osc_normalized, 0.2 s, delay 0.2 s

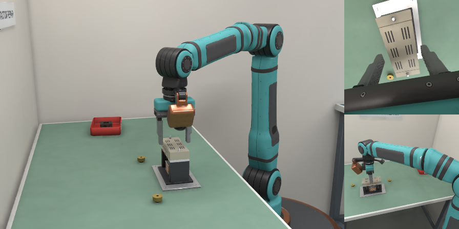R 489 404 981, 0 0 -100, -100 -8 0, 71. Camera 649 1530 1359, -13 -96 -26, -99 14 0

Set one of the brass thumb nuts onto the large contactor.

[0.110, 0.248, -0.001, 0.000, 0.000, 0.000, 0.17]
